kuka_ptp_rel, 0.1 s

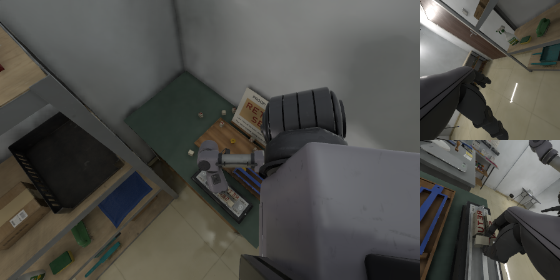R joints -28 10 108 46 -98 -114, 136 -223 862, -4 6 -100, -45 89 7, 5, tips 14 31 124, 21 58 125, 5 44 68, -11 41 59, -27 38 54. L joints -34 5 123 146 57 -149, 277 281 932, -1 34 -94, -92 -37 -12, 96, tips 15 12 123, 26 -105 124, 5 -106 125, -16 -106 122, -40 -102 103. Torso joints 661. Base. Head -83 66. Camera 167 -59 1751, 5 -40 -91, -99 -12 0

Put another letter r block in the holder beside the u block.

R: PTP_REL {A1 -0.49, A2 0.46, A3 1.71, A4 0.67, A5 -0.34, A6 1.48}
R: GRIP(0.0)
R: SET_middle({middle_x 0.0, middle_y 0.0, middle_z -1.3})
R: SET_ring({ring_x 0.0, ring_y 0.2, ring_z -1.6})
R: SET_little({little_x -0.1, little_y 0.2, little_z -1.0})
L: PTP_REL {A1 0.02, A2 0.07, A3 0.00, A4 0.03, A5 0.04, A6 0.02}
